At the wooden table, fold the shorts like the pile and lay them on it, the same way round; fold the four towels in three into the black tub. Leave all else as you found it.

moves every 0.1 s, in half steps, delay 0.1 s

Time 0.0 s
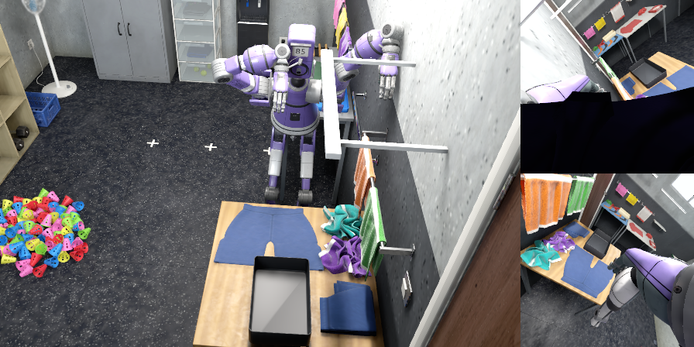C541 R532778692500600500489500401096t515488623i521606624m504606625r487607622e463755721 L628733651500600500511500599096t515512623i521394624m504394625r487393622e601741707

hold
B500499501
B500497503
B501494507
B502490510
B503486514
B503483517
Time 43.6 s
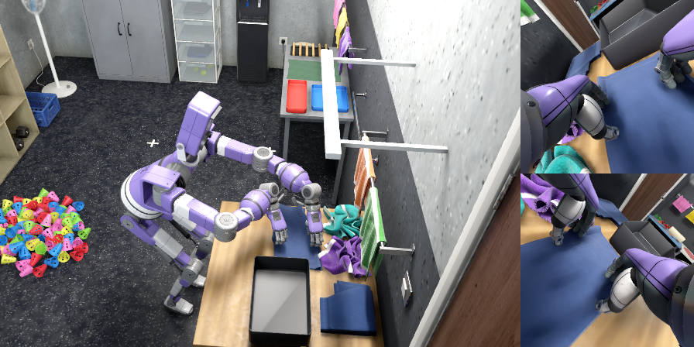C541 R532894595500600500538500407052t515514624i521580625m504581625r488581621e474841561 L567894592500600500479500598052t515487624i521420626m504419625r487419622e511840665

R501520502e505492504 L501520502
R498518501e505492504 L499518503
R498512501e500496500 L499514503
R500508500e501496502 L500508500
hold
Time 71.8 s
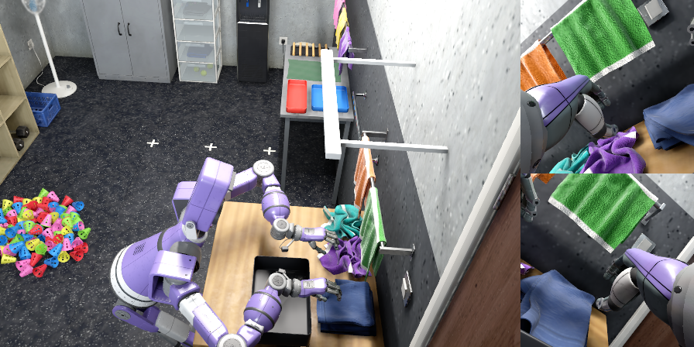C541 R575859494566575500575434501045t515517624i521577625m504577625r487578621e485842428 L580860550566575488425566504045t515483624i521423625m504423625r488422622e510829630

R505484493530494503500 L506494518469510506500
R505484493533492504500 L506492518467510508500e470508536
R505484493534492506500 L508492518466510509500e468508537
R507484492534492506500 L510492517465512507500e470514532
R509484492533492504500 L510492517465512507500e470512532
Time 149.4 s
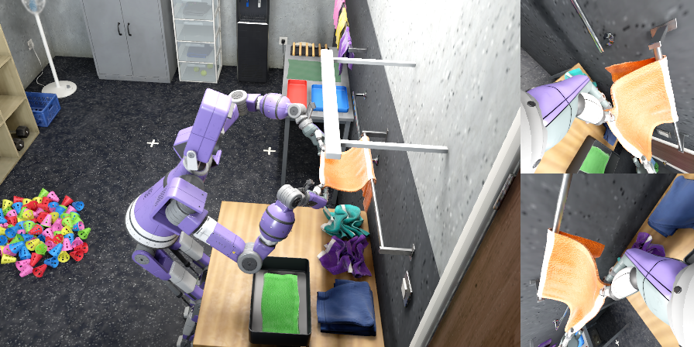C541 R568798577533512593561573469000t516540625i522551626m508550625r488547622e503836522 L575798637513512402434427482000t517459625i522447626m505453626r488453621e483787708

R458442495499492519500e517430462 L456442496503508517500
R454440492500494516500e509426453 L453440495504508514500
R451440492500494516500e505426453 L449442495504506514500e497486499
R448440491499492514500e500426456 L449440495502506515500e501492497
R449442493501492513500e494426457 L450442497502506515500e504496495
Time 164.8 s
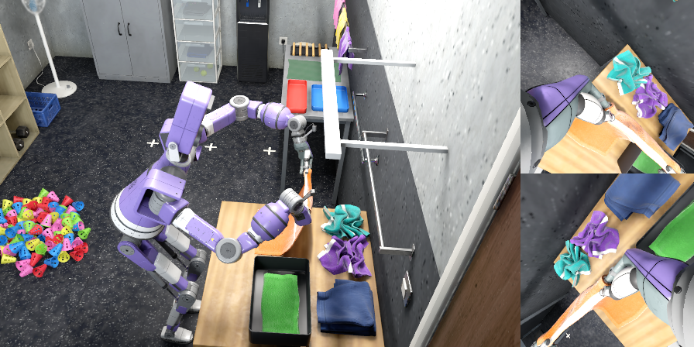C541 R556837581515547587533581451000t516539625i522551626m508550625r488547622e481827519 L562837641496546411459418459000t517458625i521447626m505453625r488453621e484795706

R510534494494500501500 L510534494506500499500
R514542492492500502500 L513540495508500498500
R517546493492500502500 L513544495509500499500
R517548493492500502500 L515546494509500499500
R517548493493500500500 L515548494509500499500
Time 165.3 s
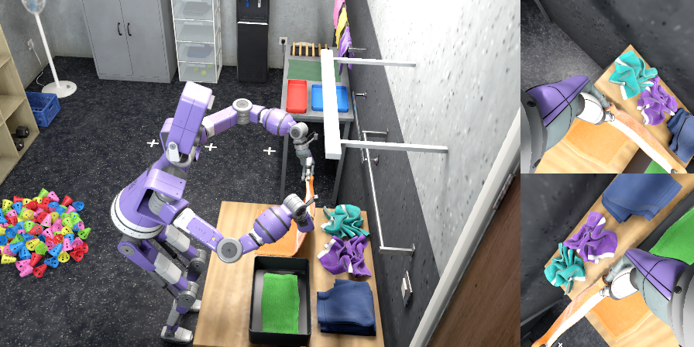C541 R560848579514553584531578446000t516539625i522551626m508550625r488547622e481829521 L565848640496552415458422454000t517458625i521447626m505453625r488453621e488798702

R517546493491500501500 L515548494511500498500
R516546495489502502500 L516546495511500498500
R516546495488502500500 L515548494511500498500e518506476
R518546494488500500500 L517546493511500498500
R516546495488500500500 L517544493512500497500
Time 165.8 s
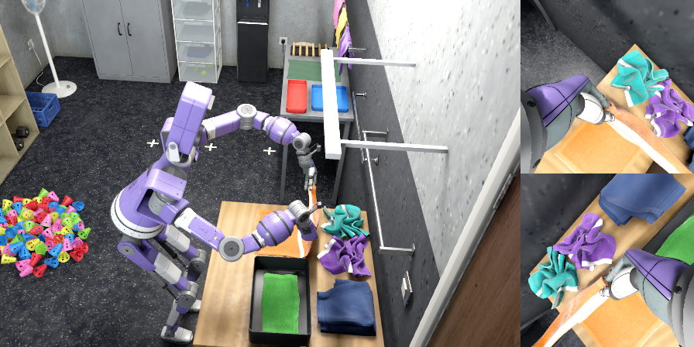C541 R564861578513560579531573439000t516539625i522551626m508550625r488547622e483832525 L569861638496560420457427447000t517458625i521447626m505453625r488453621e492801696

R516542495488500500500 L516542495511500498500
R512536497489500502500 L512536497509500499500
R511526498 L510528497508500498500
R502516499494502501500 L501518497506498499500
R488510500492502502500 L488510500507498500500
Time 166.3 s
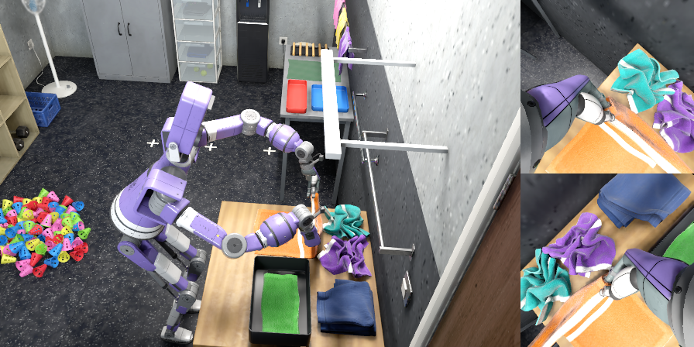C541 R567870577513566574530568434000t516539625i522551626m508550625r488547622e484832529 L572870637497566425456432441000t517458625i521447626m505453625r488453621e495804691

R478508501489502502500e494498490 L478506501510498501500
R469510502488502503500 L470508501514498501500
R464512502484502505500 L466512501517498502500
R463518503483504507500 L462518502517498502500
R465520504485504506500 L463520501515496503500
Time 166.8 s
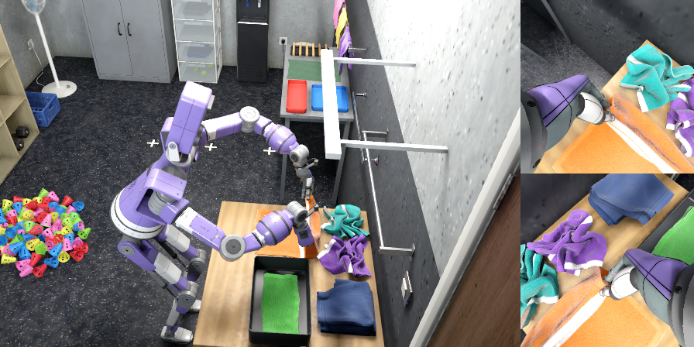C541 R559873577512575565526561425000t516539625i522551626m508550625r488547622e482833527 L564873637498575434458439433000t517458625i521447626m505453625r488453621e494801693

R464524505485504506500 L463524501516494504500
R465528504483504507500 L465528500516494504500e505490493
R468528505486506508500 L468530500516496504500
R470530504486506508500 L470530501516496504500
R473532504485506506500 L472532500516494504500
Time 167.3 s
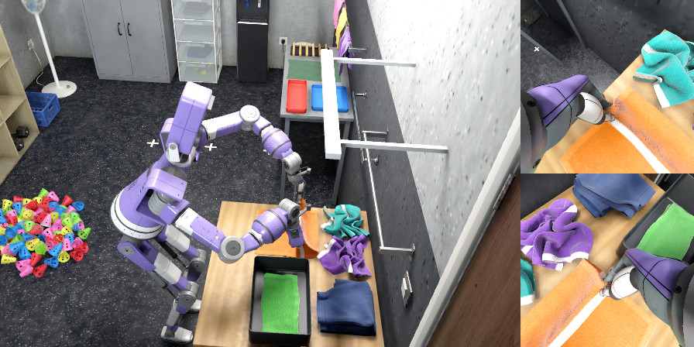C541 R550881578510584554519552416000t516539625i522551626m508550625r488547622e481837528 L555881638498584445463449422000t517458625i521447626m505453625r488453621e495799692

R477534504485504506500 L475534501515494503500
R480534502487504505500 L479534500513496502500
R485530502489504504500e501504509 L485530502511496503500
R489524502493504504500 L489524502508496502500
R495514499497502502500 L494514501505498501500
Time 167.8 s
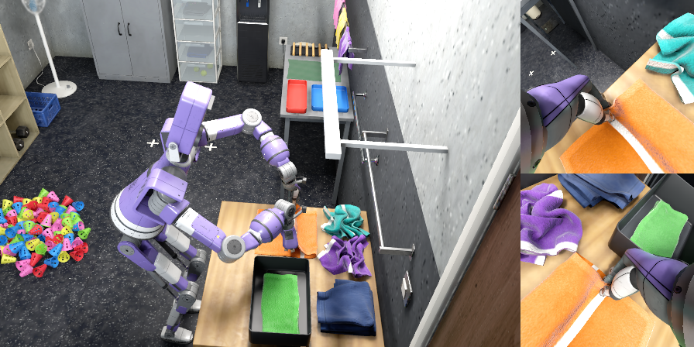C541 R545889579508589545514543411000t516539625i522551626m508550625r488547622e482839531 L550889638499589455468457416000t517458625i521447626m505453625r488453621e497802688

hold
hold
R502496499 L501498502
R505488497502500499500 L505488501497500499500
R511476496505498497500 L511476503495502499500
R519462493510498497500 L518462503490504499500
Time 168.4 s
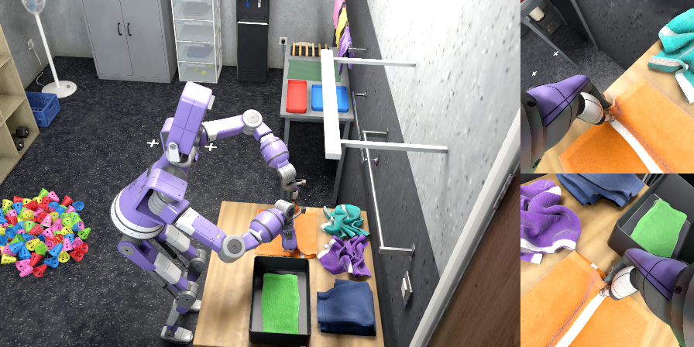C541 R545889579508589545514544411000t516539625i522551626m508550625r488547622e481839530 L550889638499589454468456416000t517458625i521447626m505453625r488453621e497801689

R526454494511496496500 L523454503487504498500
R533452492515496494500 L530454503485504497500e492482514
R537454492517494493500 L536454502482506497500
R541462490517494493500 L539462500482506497500
R543470491515494494500 L542470501485506497500
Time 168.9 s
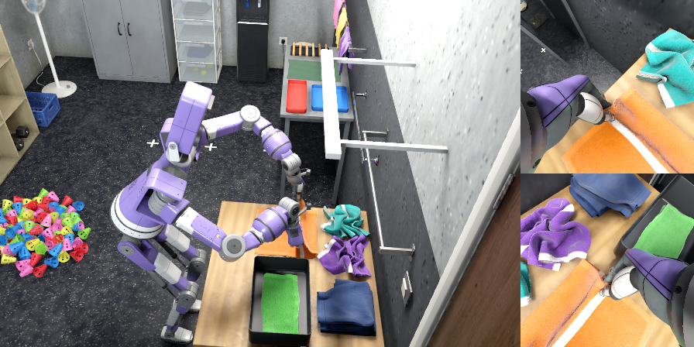C541 R553877578510582556520553418000t516539625i522551626m508550625r488547622e483834528 L557877638498582443464447424000t517458625i521447626m505453625r488453621e495799692

R548476491513496495500 L547478501485504497500
R551482491511496496500 L548482500486504496500
R552488493511498496500 L550488499489504497500
R552490493509498495500 L547492498492502498500
R544492495506498494500 L541494499494502497500
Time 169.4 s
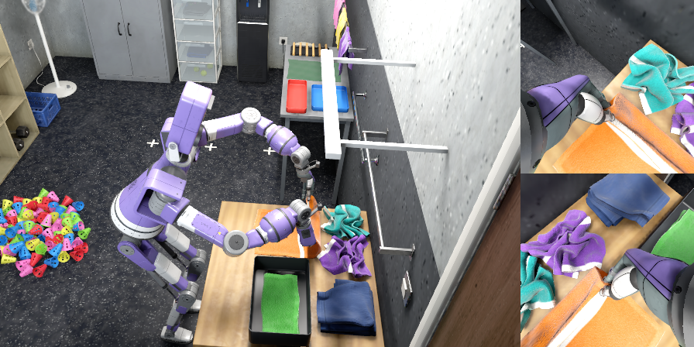C541 R565873577511576565524561425000t516539625i522551626m508550625r488547622e487830533 L569873637497575434460439432000t517458625i521447626m505453625r488453621e497802687

R530496496 L530496499
R508498498 L510498501
R486500499497500499500e495500484 L487500501502500499500
R469506502496500500500 L470504504506498499500
R462508502494502501500 L461508504509498499500e490480522
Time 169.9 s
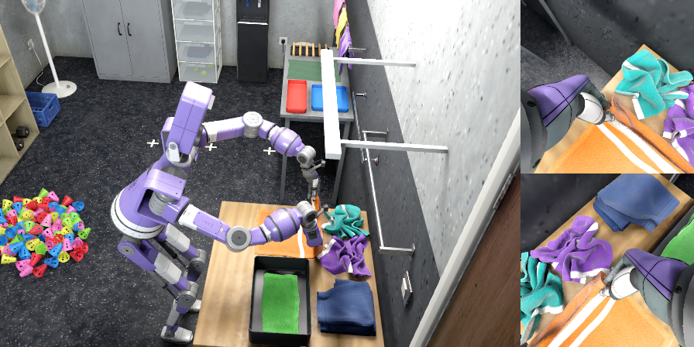C541 R568873577512575565526561425000t516539625i522551626m508550625r488547622e487830533 L571873637497575434459439432000t517458625i521447626m505453625r488453621e497803687

R455516503490502503500 L454516504510498501500
R455518506489502504500 L454518501511498503500
R455524506485504506500 L454526504514496504500
R456528505485504506500 L455528503515496503500
R459534505485506506500 L459534501515496503500
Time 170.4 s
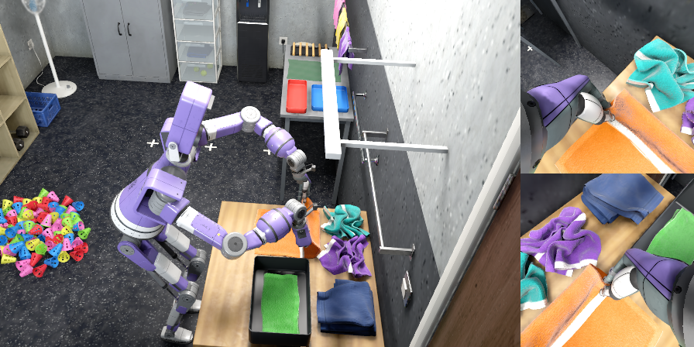C541 R556878578511582556522554418000t516539625i522551626m508550625r488547622e483834529 L559878637498581442462446425000t517458625i521447626m505453625r488453621e495800691

R463536503486506508500 L463536501516494504500
R468538505486506508500 L469536502516494504500e509500483
R473536504488506507500 L473536502514494504500e509500483
R480530502489504504500 L480530502511496503500
R487522501493502504500 L485522502508498502500
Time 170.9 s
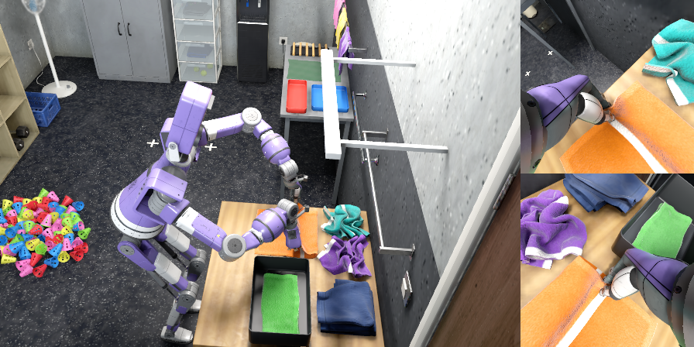C541 R547888579508588546514545412000t516539625i522551626m508550625r488547622e482839531 L551888638499588453467455417000t517458625i521447626m505453625r488453621e497801688

R493512500497502502500 L494512501505498501500
L498504501
hold
hold
Lt503462480i497523489r500499500
Rt502527487i498487494m497496496r499506501 Lt501474487i498514493m499503497r499494501
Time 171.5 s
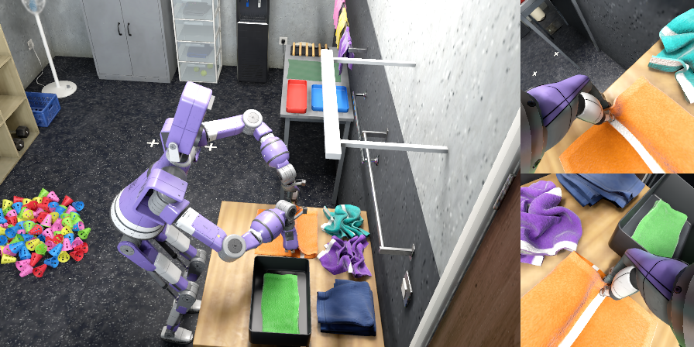C541 R546890579508590544513543410000t516539625i522551626m508550625r488547622e482840532 L549890638499590456469458415000t517458625i522447626m505454625r488453621e497801687

Rt500504496i499504499m497507499r500511501 Lt499498496i499497498m499488500r500489501
Rt499487499i499516500m498515500r499519500 Lt498515499i499486499m499480500r499480501
Rt500485499i500517500m498514500r500513500 Lt498518500i500485500m500482501r500484500
Rt500484500i500515499m498514501r501508499 Lt498518500i500486499m500486500r501489499
Rt500493501i500506500m499507501r501506500 Lt499508500i500495500m500494500
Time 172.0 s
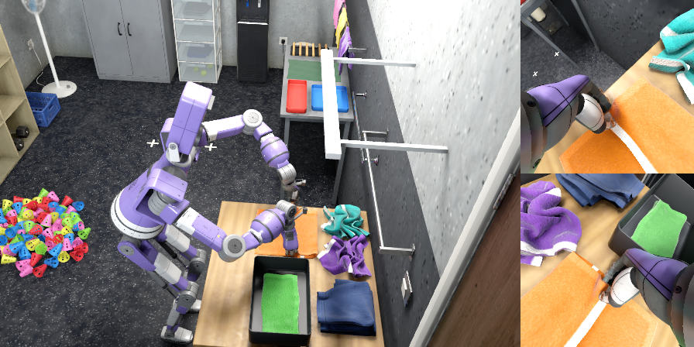C541 R546890579508590544513542410026t515526624i521568626m504566625r487565622e482839532 L549890638498590456469458415027t515474624i521431625m504434625r487433622e497801687

Rt500499501i500501500 Lt500501500
Lr500499500
Rm500499500
R500498500 L500500500
R500492496 L500494507
R498486489 L499488514
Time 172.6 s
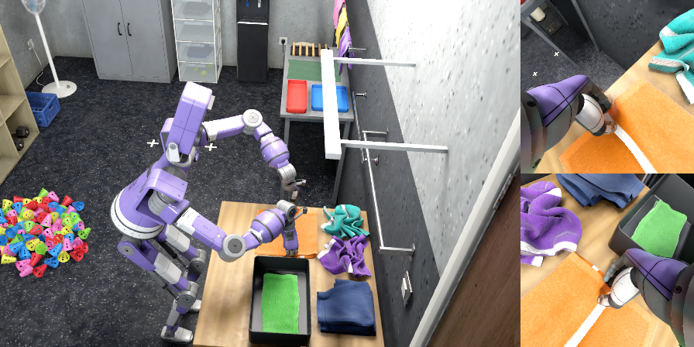C541 R546890579508590544513543410029t515525625i521569625m504569626r488569622e482839532 L549890638498590456468458415030t515475624i521431625m504431625r488431621e497801688

R496482486 L498484517
R495480484e499486482 L498484517
R496480486 L500484516
R496484489 L500486516
R498490492 L500492512
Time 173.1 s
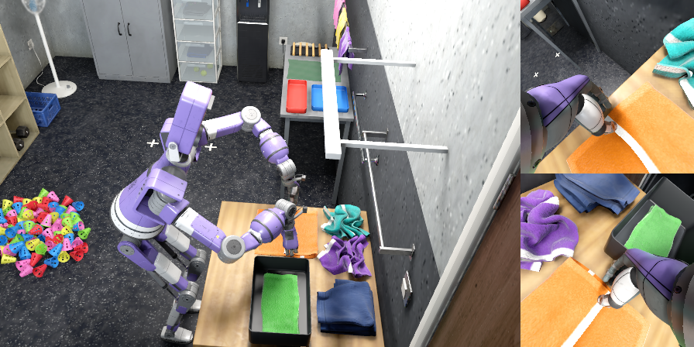C541 R545885575508590544513543410029t515525625i521569625m504569625r488569622e481837528 L549886643498590456469458415030t515475624i521431625m504431625r488431621e495799692

hold
hold
hold
R494496501497494499500 L495496499502506499500
R486492504496486498500 L489490497502514496500
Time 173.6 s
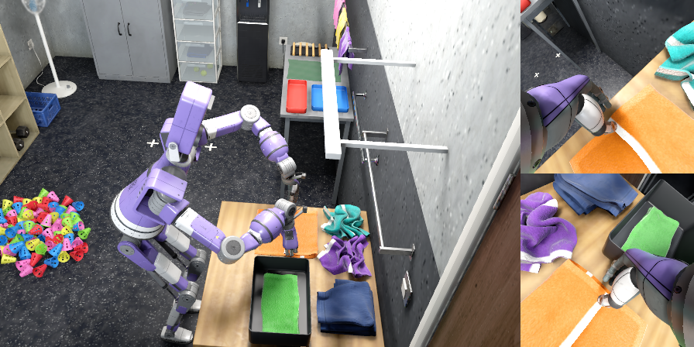C541 R545884574507590543514542410029t515525625i521569625m504569625r488569622e481836527 L549885644498590456467458415030t515475624i521431625m504431625r488431621e494798692

R478488506494478497500 L482486497506520494500
R474486506491474496500 L477484497508526493500
R472484507490470494500 L472484496509530492500
R468486509490466494500 L470486497509532492500e489480513
R467488508490466494500 L469488495510532494500e492482510
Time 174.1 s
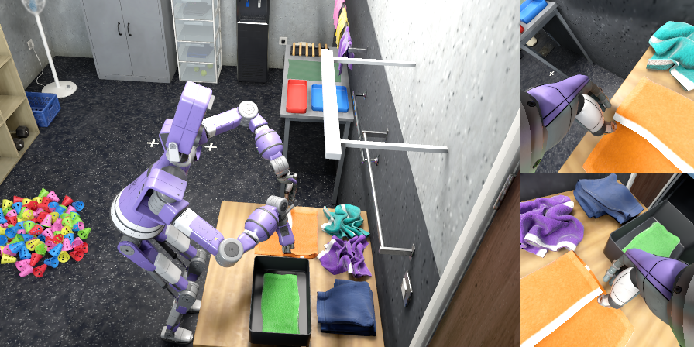C541 R537880576501593537538534414029t515525625i521569625m504569625r488569622e479835523 L542881643494593464445467424030t515475624i521431625m504431625r488431621e492794696

R468490509490466494500 L471488494509532492500e488494516
R468496509490466494500 L469494495509532492500e485510525
R469494511490466494500 L471494494509532492500
R468498509488466495500 L468498493510534494500
R470498508490466494500e494488485 L470498492509534492500
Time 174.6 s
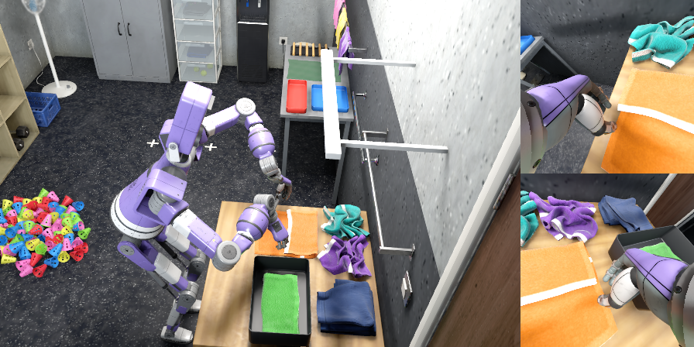C541 R529878578496596527565522428029t515525625i521569625m504569625r488569622e477834518 L534879642492596475422478442030t515475624i521431625m504431625r488431621e489794700

R470504508490466494500e493490483 L468504493509532492500e488508516
R469506511490466494500e492494486 L468506493508532493500e488520519
R469510511490466494500e491498489 L468510493508532493500e490518515
R471512510490466494500e491498489 L468512493509532492500e493512508
R471518510490466494500e492502491 L466516490509532492500e493518508
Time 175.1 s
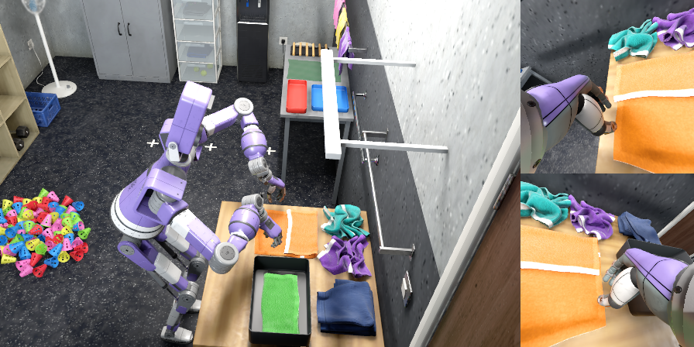C541 R520880580495599515586512451029t515525625i521569625m504569625r488569622e475833514 L526881640493599486406488467030t515475624i521431625m504431625r488431621e486797704

R472520512490466494500e492502491 L467518491509532492500e491528512
R472522512489466493500 L467522491509534492500e491528512
R474524511489466493500 L469524490509534492500e492530510
R473526509490468494500 L469526490509530492500e492532510
R477524509491472496500 L472524491508526493500e494526506
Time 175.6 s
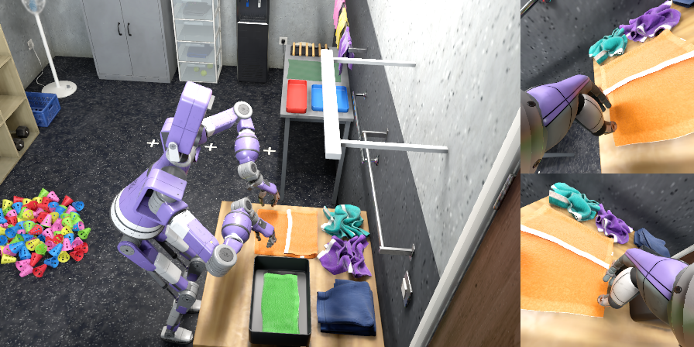C541 R513886583498600504598503479029t515525625i521569625m504569625r488569622e473834512 L517887638497600496400497495030t515475624i521431625m504431625r488431621e484805707

R481522507494476497500 L475522494506522494500e495522503
R485518506496482498500 L481516495505518497500e494518506
R492510502 L491508496
L497504499
R500500500500500500500
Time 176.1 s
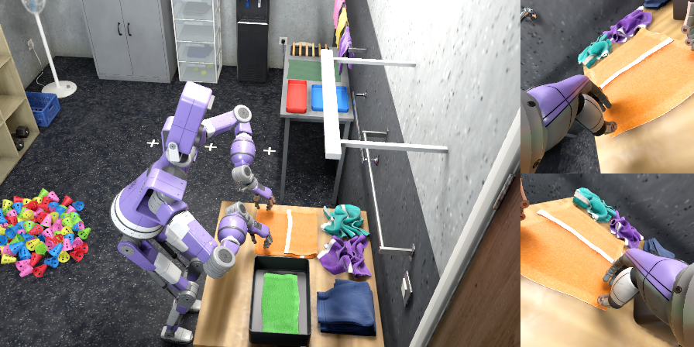C541 R510890584500600500600500492029t515525625i521569625m504569625r488569622e472834511 L513890637500600500400500508030t515475624i521431625m504431625r488431621e483809707

hold
hold
R500504500 L500506500
R502512499 L500512500
R500520500 L500518500
R500522500 L497522499
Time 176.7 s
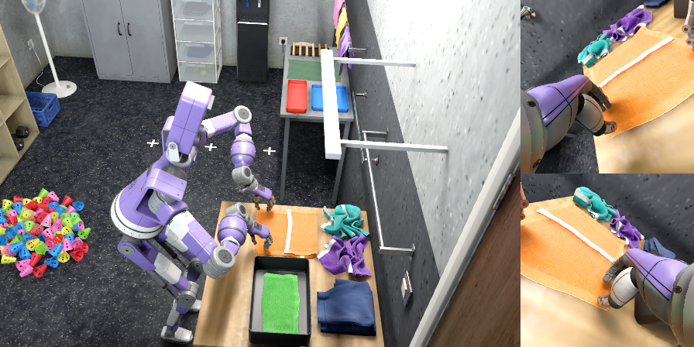C541 R510892584500600500600500492029t515525625i521569625m504569625r488569622e471836511 L513892637500600500400500508030t515475624i521431625m504431625r488431621e483810707

R500524500 L497526499
R499524498 L499524498
R497520499 L499520498
R500514500 L500514500
R500508500 L498508501
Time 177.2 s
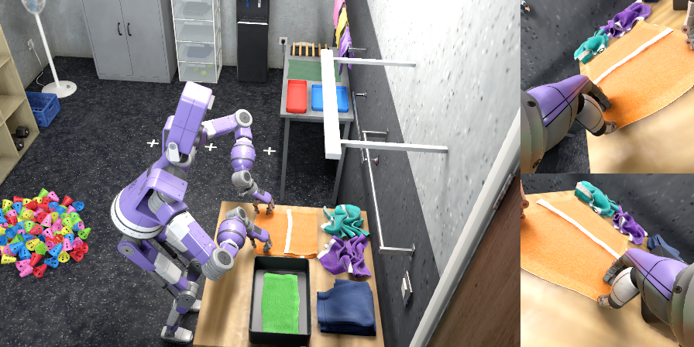C541 R510898584500600500600500492029t515525625i521569625m504568625r488569622e470838512 L513898637500600500400500508030t515475624i521431625m504431625r488431621e484814706

hold
Rm500501500 Li501501500
hold
Rt500504500i500497500m500497500r500496500 Lt500498501i500503500m500502501r500502500
R502504499t500506500i500495500m500495500r500494500 L503502501t500496500i500505500m500504500r500504500
R504504500t500507500i500494500 L504504500t500495500i500505500m500505500
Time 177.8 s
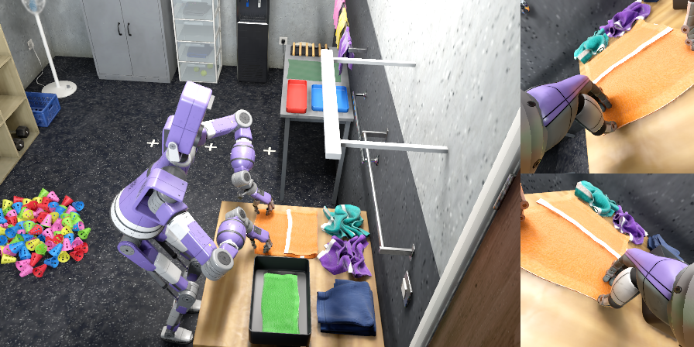C541 R510898584500600500600500492024t515527625i521567626m504566625r488566622e470838512 L513898637500600500400500508027t515474625i521433626m504432625r488433621e484814706

R504504500t500506500i500494500m500495500r500494500 L504504500t500494500i500506500m500505500r500504500
R503504498t500506499i500494500m500495500r500494500 L504504500i500506500m500504500r500504500
R503504498t500506499i500494499m500495500r500494500 L504504500t500495500i500506500m500505500r500504500
R503504498t500506500i500494500m500495500r500494499 L504504500t500494499i500507499m500505500r500504500
R504504500t500504500i500494500m500495500r500494499 L504504500t500494499i500507499m500504500r500504500
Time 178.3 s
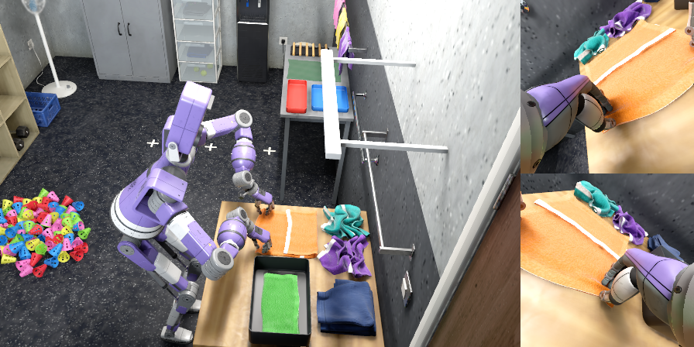C541 R511898584500600500600500492008t515535624i521558625m504558625r488557622e470838512 L514898637500600500400500508012t515467625i521441626m504440625r488439621e484814705

R506504499t500505500i500495500m500495500r500494500 L505504501t500495500i500506500m500505501r500504500
Rt500506499i500493499m500495500 L505504501t500496500i500505500m500504500r500504500
R503504498i500494499m500495500r500495500 L504504500t500496500i500505500m500505500r500504500
Rt500502499i500494499m500495500r500495500 Lt500494500i500506499m500505500r500504500
R502506499i500493498m500494499 Lt500497500i500506499m500505500r500504500
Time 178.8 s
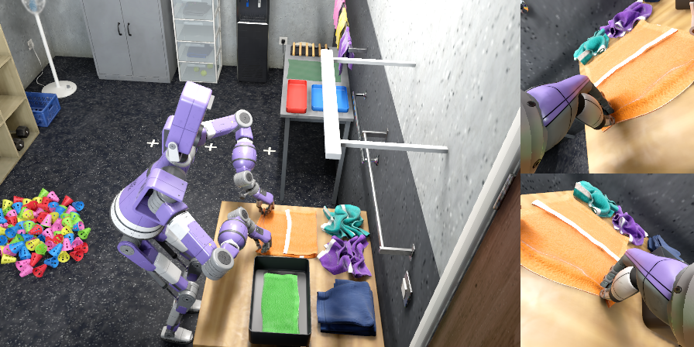C541 R512898584500600500600500492002t515535625i521553626m504553626r488549622e470838512 L516898637500600500400500508003t515464625i521447626m504446626r488445621e484813705

Rt500504499i500498499m500496499 Lt500498499i500506498m500506500r500504500
Rt502518494i499492496m501496497 Lm500506499r500504500
Rt503532487i498485493m501493495 Lt501480494i499509497m500504498r500506500
Rt505540480i497478490m501489494 Lt503467487i498516493m501506495
Lt505457479i497522489m501509494
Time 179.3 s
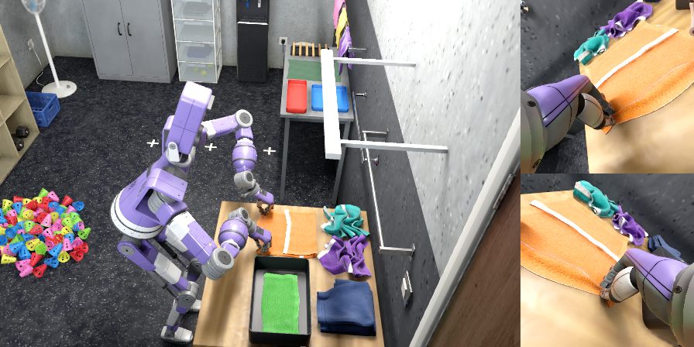C541 R512898584500600500600500492000t515537625i522552626m504552625r488547622e470838512 L516898637500600500400500508000t515464625i521449626m504449626r488452622e484813705

hold
Ri497479489 Li500524488
Rt505539480i497479489 Lm502510494
R502502499 L503502501t505459479
R506494499 L509494499i498524488e505488497
R512484497 L516484500
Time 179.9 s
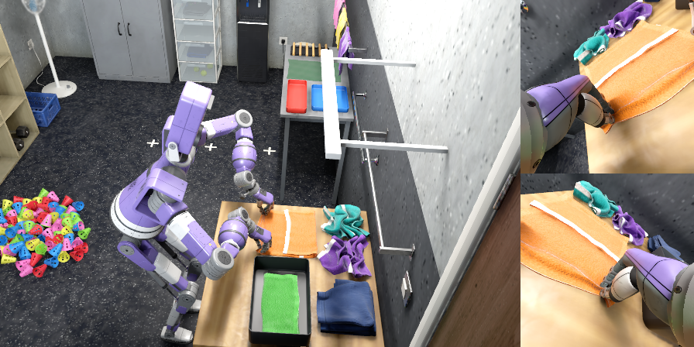C541 R513898584500600500600500492000t515537625i521551626m503552626r488547622e470838512 L516898637500600500400500508000t515462625i521448626m504450625r488453621e485813705

R521472497e513478499 L522472499
R527466498 L527464498m501511494
R531464498 L533460497
R533464497 L537460497
R536466495 L537464497i497525488m503509495
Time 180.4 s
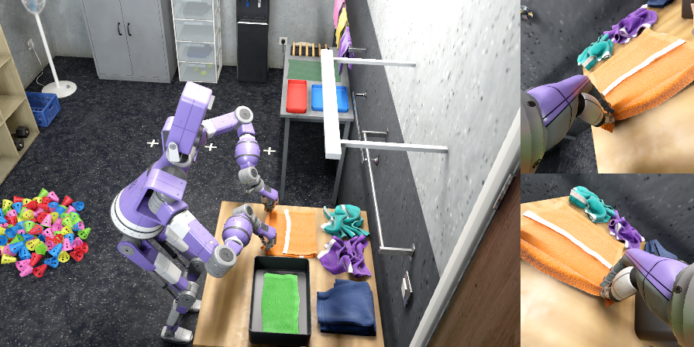C541 R519890583500600500600500492000t515537625i521552626m503552626r488547622e474832512 L523889636500600500400500508000t515462625i521447626m502451624r488453621e486806705

R539468496 L539466496e508472493
R540468497 L542464496e508470490
R542468496 L544466495e508472490
R545470497 L546468496
R545476497 L546474496
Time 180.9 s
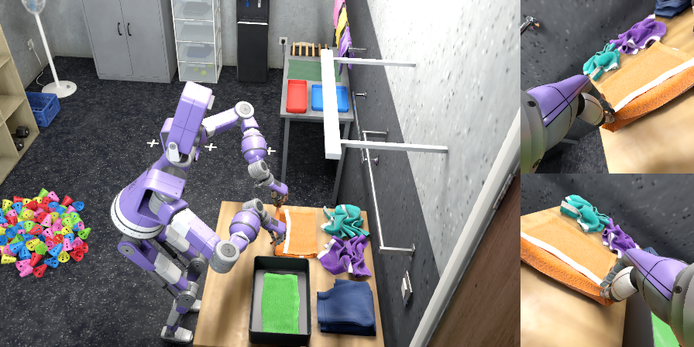C541 R530881582500600500600500492000t515537625i521552626m503552626r488547622e477827513 L534880635500600500400500508000t516461625i522448626m504451625r488453621e488800703

R546482496 L549478497
R545492494e514484513 L548490495
R548502495499500503500 L548504495500500504500
R549510497500500507500 L549514497501500506500
R549518497501500506500 L551522496501502506500
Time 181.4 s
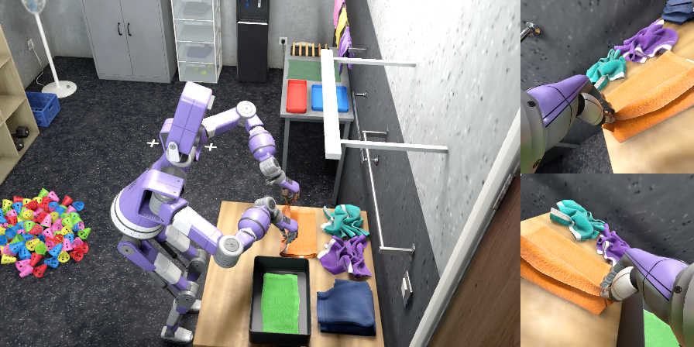C541 R542879581498600500600502492000t515537625i521552626m503552626r488547622e481824518 L547877634497600500400497508000t516461625i522448626m504451625r488453621e491799697

R549522497501500506500 L551526496501500506500e523506464
R545526494501500506500 L546528496500500507500e521508465
R543526494500500504500 L544530495e519514466
R539530496500500504500 L540534497500500504500
R537534497500500504500 L539536496500500504500
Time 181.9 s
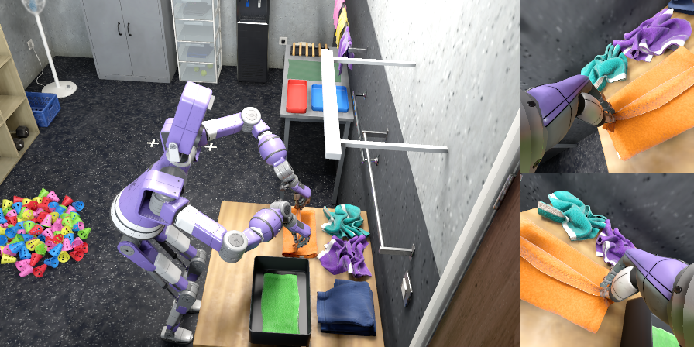C541 R554885580492600501599508492000t515537625i521551626m503552626r488547622e485826525 L559885633492600501401492508000t516461625i522448626m504451625r488453621e497802688

R533534497500500504500 L535536496500500504500
R529534497 L529534497
R521528497501500502500 L521528497501500502500
R512518497 L513520499
R506508499500500500500
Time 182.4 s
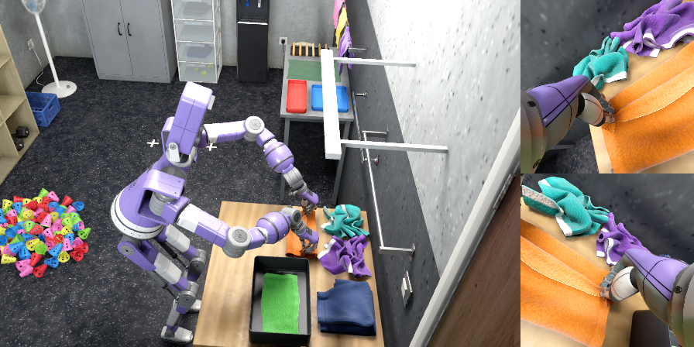C541 R562893579488599501599512492000t515537625i521551626m503552626r488547622e487829531 L567893632488599501401488508000t516461625i522448626m504451625r488453621e500808680

L501502502500500500500
R500500500 L500500500
hold
Rt505536482i498480490m501490494r500501500 Lt504462481i497523489m501508495r499498501
R502500499t502518492i499495497m501501498r499511501 L502500499t501480491i498506497m500497499r499489502
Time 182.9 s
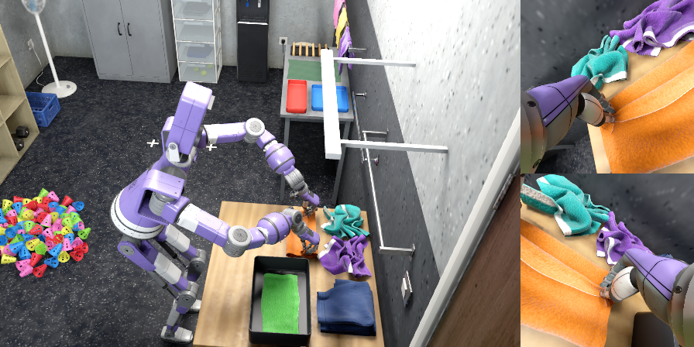C541 R562894579488599501599512492000t515537625i521552626m503552626r488547622e487829532 L567894632488599501401488508000t516461625i522448626m504451625r488453622e500808680

R503498501t500492499i500515500m501515500r499521501 L503498501t499508499i499486501m500481501r499479501
R504496500t500479500i500521500m501519500r499523500 L503498501499500498500t499523500i500478499m500478501r500477500
R504498500499500498500t500476500i500519499m501517500r501520499 L503496501t500526500i500480499m500482500r501479499
R503498501t500484500i500514499m500513500 L502498499t500518499i500486498m500488499r501488499
R501496502501500497500t500495500i500506500m500507500 L502496499501500497500t500505499i500495499m500494500
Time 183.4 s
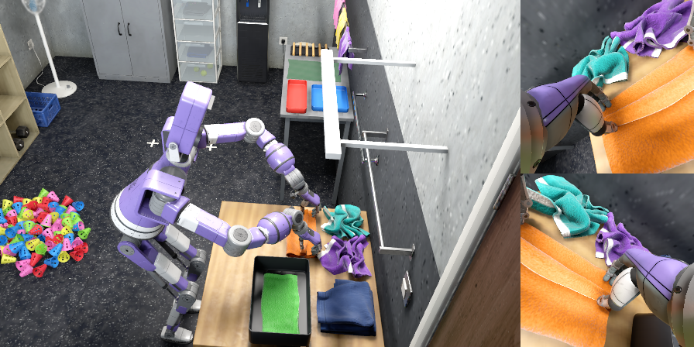C541 R563893579489599501599511492041t515517624i521574625m504573625r487575622e487829532 L568893632489599501401489508042t515483624i521425626m504427625r487424622e500808680

R501490502500500496500 L502492499500500496500
R500486500500500496500 L500484500500500496500
R498478501499500494500t500501500e500486488 L500478500499500494500
R499474503499500491500 L499474498499500491500
R498474504499500491500 L499472498498500489500
